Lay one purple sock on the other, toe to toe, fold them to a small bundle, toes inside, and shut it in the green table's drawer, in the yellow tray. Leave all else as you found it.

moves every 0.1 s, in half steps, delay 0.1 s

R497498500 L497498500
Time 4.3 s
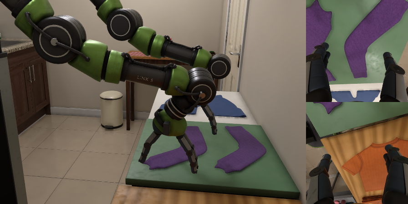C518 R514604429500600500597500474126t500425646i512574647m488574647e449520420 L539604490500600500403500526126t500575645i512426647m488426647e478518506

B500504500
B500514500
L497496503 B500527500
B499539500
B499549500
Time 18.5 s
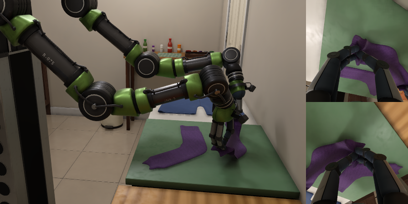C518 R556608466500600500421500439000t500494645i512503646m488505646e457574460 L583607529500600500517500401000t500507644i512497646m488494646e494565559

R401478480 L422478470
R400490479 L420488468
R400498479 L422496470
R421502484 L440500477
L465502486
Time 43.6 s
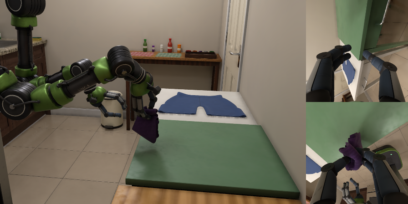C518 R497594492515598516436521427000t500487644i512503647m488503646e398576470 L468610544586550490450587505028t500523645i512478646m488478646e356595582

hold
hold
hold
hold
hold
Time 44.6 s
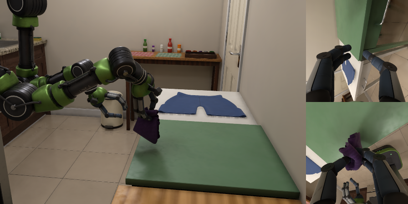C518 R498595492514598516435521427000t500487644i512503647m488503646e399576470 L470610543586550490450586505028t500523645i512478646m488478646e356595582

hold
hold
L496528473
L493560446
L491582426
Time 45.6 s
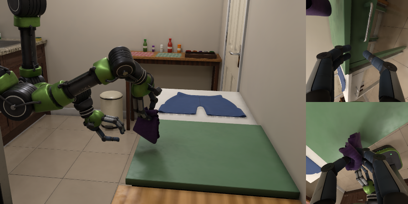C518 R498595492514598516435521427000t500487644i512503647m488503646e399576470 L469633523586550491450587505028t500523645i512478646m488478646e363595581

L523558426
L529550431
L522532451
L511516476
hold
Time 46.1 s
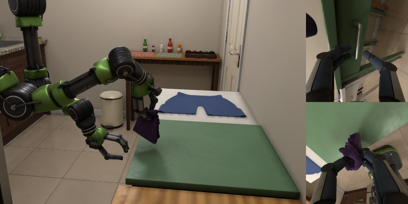C518 R498595491514598516435521427000t500487644i512503647m488503646e399576470 L474643510586550491450587505028t500523645i512478646m488478646e372596574

hold
hold
hold
L517512498
L534524495501500499500
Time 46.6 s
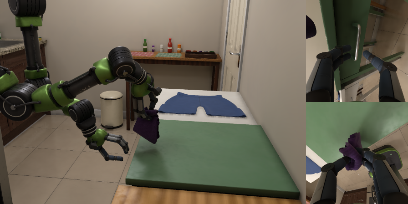C518 R498595492514598516435521427000t500487644i512503647m488503646e399576470 L474644510586550490450586505028t500523645i512478646m488478646e372596573

L547532494
L548532496
L545530496
L540524495t500496500i500504500m500504500
L528514498
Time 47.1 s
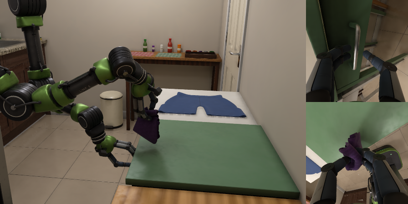C518 R498595492514598516435521427000t500487644i512503647m488503646e399576470 L485651509586550491451587506027t500522645i512479646m488479646e379595568

L514506500t500496500i500504500m500505500
L503500500t500496500i500505500m500505500
Lt500496500m500505500
L494498500t500496500i500505500m500505500
L493498501t500496500i500505500m500505500
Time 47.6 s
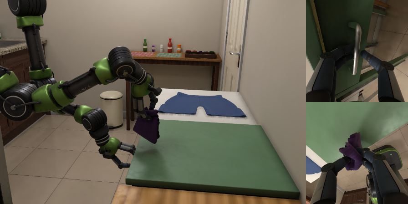C518 R498595492514598516435521427000t500487644i512503647m488503646e399576470 L486651509586550491450587506013t500516645i512485646m488486646e381595567

Lt500496500i500505500m500505500
L493500501t500496500i500505500m500505500
L480500502t500496500i500505500m500505500
L462498503t500495500i500505500m500505500
L430498508t500495500i500501499m500501499
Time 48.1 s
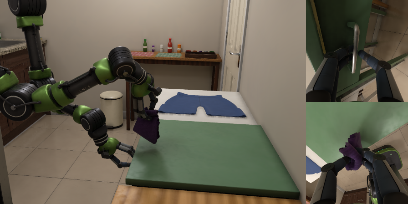C518 R498595492514598516435521427000t500487644i512503647m488503646e399576470 L484651509586550491451587506005t500510645i512488648m488489648e379595568

L399500510t500495500i500502498m500502498
L377500515t500498499i500508497m500508497
L368498515t500489493i500517493m500518493
L365498515t500480487i500526488m500526488
R494498500 L365500515t500475482i500530484m500530484
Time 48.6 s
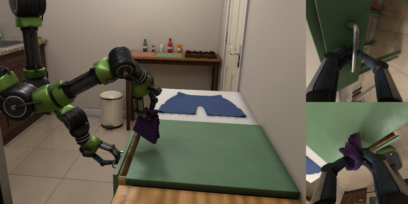C518 R498595492514598516435521427000t500487644i512503647m488503646e398576470 L461651511586550491450587506000t500504643i512491647m488491647e366596580

R474498502 L365500515i500527485m500527485
R449498504 L368498515
R429498507 L367496516t500479486
R422496508 L365496515t500480487
R421498509 L368496515
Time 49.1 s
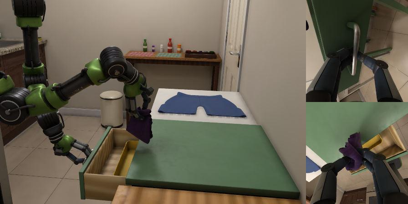C518 R488595493514598516435521427000t500487644i512503647m488503646e391581470 L434652514586550491451587506000t500501641i512498645m488498645e360593596

R423498509 L375496514i500520488
R423500509 L395496511
R428498508 L418496509
R449498504 L448496506
R472498502
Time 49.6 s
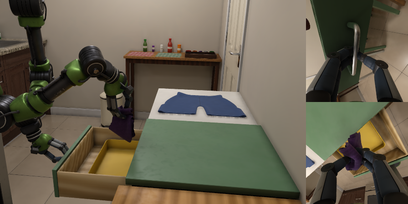C518 R473595495514598516435521427000t500487644i512503647m488503646e379587471 L414652517586550491451587506000t500501641i512498644m488498645e366591605

hold
L493496501
hold
hold
hold
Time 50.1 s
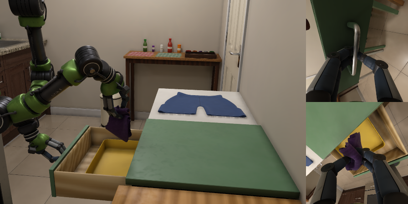C518 R473595495514598516435521427000t500487644i512503647m488503646e379588471 L414652517586550491450587506000t500501641i512498644m488498645e367591605

hold
R496498498
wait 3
R485524534
R474550569
R464572592
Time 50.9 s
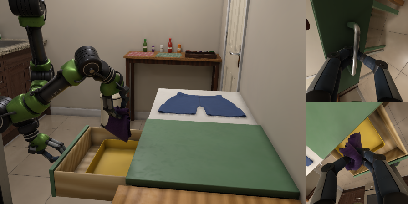C518 R472597497514598516435521427000t500487644i512503647m488503646e376589472 L414652517586550491450587506000t500501641i512498644m488498645e367591605

R465578597
R467588587499494496500
R474600571496488493500
R480612549492478486500
R488620528489470483500
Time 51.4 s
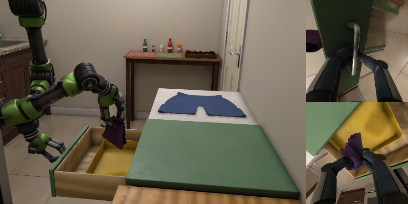C518 R465616516515598514439521423000t500487644i512503647m488503646e365592476 L414652517586550491450587506000t500501641i512498644m488498645e367591605

R493622510489468480500
R494618494489470483500
R495600477493480487500
R494584464
R493570457
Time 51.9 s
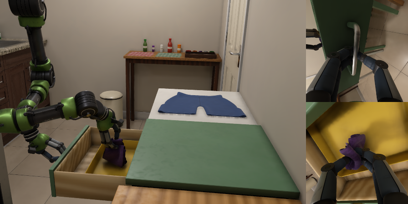C518 R465641516524596511458520412000t500488644i512503647m488503646e359594474 L414652517586550491450587506000t500501641i512498644m488498645e367591605

R494562456
R494554462
R495546469t500528484i500476485m500476486
R495526480t500517491i500488492m500488492
R497508489t500496499i500512499m500512499
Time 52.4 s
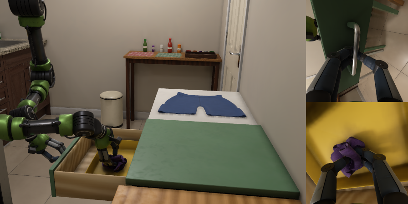C518 R464653508525596511459521411000t500487644i512503647m488503646e358594472 L414652517586550491450587506000t500501641i512498644m488498645e366591605

R497498494t500480502i500527500m500524501
R497490497t500477503i500530500m500528501
R494470497t500476503m500524501
R490450496t500483501i500511500m500513500
R489434494t500489500i500503500m500505500
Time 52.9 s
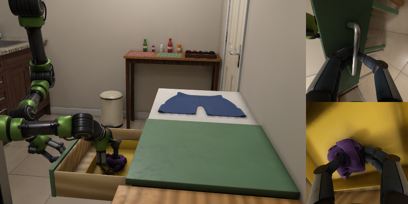C518 R463651506525596511459521411050t500464646i512532646m488531647e357594472 L414652517586550491450587506000t500501641i512498644m488498645e367591605

R487426493t500501500
R488416490t500506500
R486406491t500507500
R485398490t500505500
R485400490
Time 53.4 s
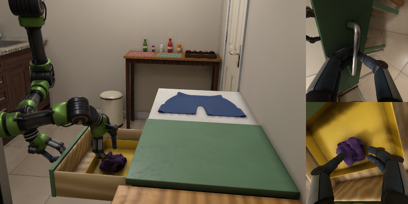C518 R461634504525596511459521411052t500464646i512533646m488533647e355595471 L414652517586550491450587506000t500501641i512498644m488498645e367591605

R489428491
hold
R496488498
hold
hold
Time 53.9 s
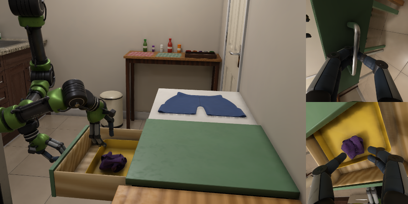C518 R460623503525596511459521411050t500466646i512533646m488533647e355595471 L414652517586550491450587506000t500501641i512498644m488498645e367591605

hold
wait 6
R494484467 L517496498
R492472433 L544496494
R488462406 L578496489t500480486
R488460401 L604498487
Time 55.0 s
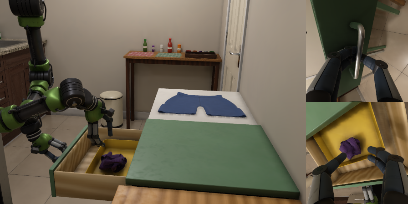C518 R458619495525596511459521411050t500466646i512533646m488533647e355595470 L420652516586550491450587506000t500499640i512501643m488501643e364592603

R488460398 L625498486t500482488i500515491m500516491
R490460399 L638496485t500486491i500513493m500513493
R490462399 L642496484t500489494i500510495m500510495
R488462406 L642496484t500492497i500507497m500507497
R492474433 L642496484
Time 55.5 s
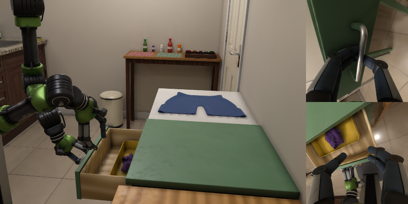C518 R456610473525596511459521411050t500466646i512533646m488533647e357594466 L447652513586550491450586506000t500500641i512501643m488501643e361595588

L642496484t500491495m500508496
L642496484t500489494i500509496m500509495
R500498500 L640496485499500499500t500488493i500509495
L629496488i500510495m500510495
R499498501 L613496489t500487493
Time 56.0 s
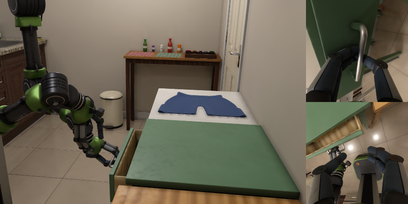C518 R456609468525596511459521411050t500466646i512533646m488533647e358594465 L476652510586550490450587506000t500500641i512501643m488501644e374596572

L588496491
L565496493i500511494m500511494
L544496494t500486492
L530496497
L521496499t500490495i500508496m500508496
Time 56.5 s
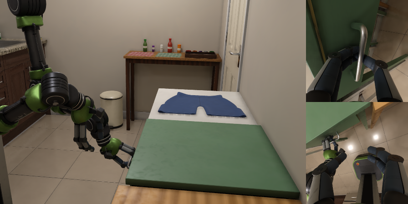C518 R456609468525596511459521411050t500466646i512533646m488533647e358594465 L489652508586550490450587506000t500500641i512501643m488501644e383594565

L517496498t500494498i500505498m500505498
L514496498t500498499i500502499m500502499
L513496499t500499500i500500501m500501500
L513496499t500498500i500501500
L513496499t500497499i500502499m500502499
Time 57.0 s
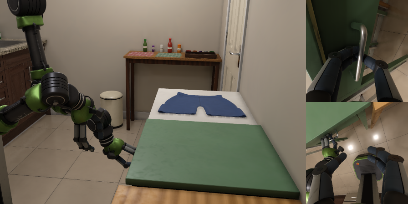C518 R456609468525596511459521411050t500466646i512533646m488533647e358594465 L491652508586550490450587506000t500502642i512501644m488501644e384594564

Lt500495499m500503499
Lt500494498i500503499m500503499
L496496501i500503498m500504498
L480496502t500495498i500502499m500503499
L474496502t500502500i500496500m500497500
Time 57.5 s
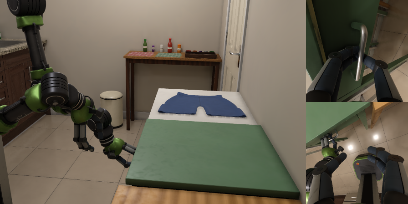C518 R456609468525596511459521411050t500466646i512533646m488533647e358594465 L490652508586550490450587506000t500501642i512499645m488500645e384594565

L477498502t500515503i500485502m500485502
L483496502t500524504i500480502m500477502
L484496501t500524504i500478502m500479502
L470488503m500486501
L453478506i500493500
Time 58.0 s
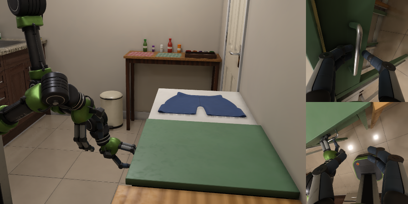C518 R456609468525596511459521411050t500466646i512533646m488533647e358594465 L486651508586550490451587506029t500524646i512478647m488478647e380595567

L433464508m500497500
L418454509
L408446510t500499500m500500499
L408446510
L433460508i500501500
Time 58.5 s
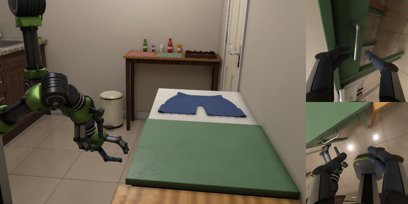C518 R455609468525596511459521411050t500466646i512533646m488533647e358594465 L469641510586550490450587506033t500525646i512476647m488476647e369596576

hold
L489494503
hold
hold
hold
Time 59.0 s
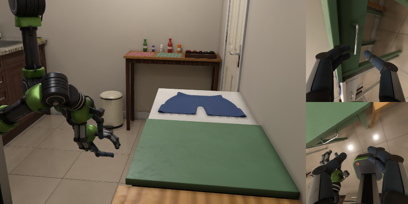C518 R456609468525596511459521411050t500466646i512533646m488533647e358594465 L465639511586550490450587506032t500525646i512476647m488476646e367596579

hold
hold
hold
hold
hold
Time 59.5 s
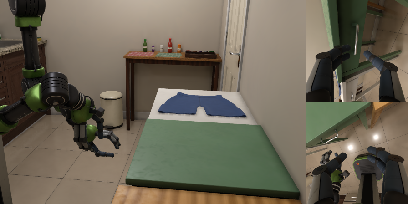C518 R456609468525596511459521411050t500466646i512533646m488533647e358594465 L465639511586550490451587506032t500525646i512476647m488476646e367596579

hold
hold
hold
hold
hold
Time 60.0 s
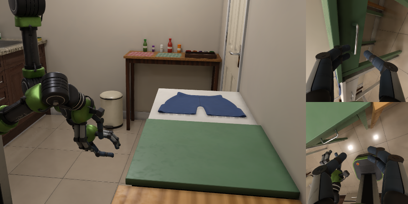C518 R456609468525596511459521411050t500466646i512533646m488533647e358594465 L465639511586550490451587506032t500525646i512476647m488476646e367596579

done
